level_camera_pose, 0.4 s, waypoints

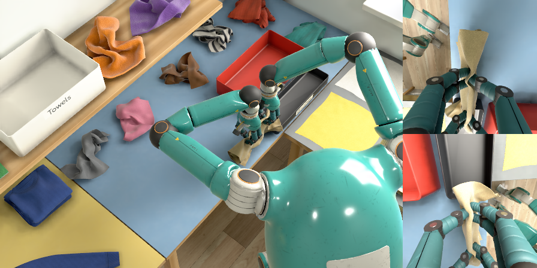R 176 1529 1125, 1 100 0, 75 -1 -66, 0, tips 0 -8 144, 12 6 145, -12 6 145. L 106 1532 1045, 0 100 1, -76 0 65, 0, tips 0 5 144, 12 -8 146, -12 -7 145. Base. Camera 1614, -3 82 57, 100 4 0
R544882531501600500575499434000t500500500i500500500m500500500 L527883511500600501424500565000t500500500i500500500m500500500 B500500500

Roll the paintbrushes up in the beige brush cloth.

R545882533t500509496i500494497m500494497 L528883513t500491496i500508497m500507497
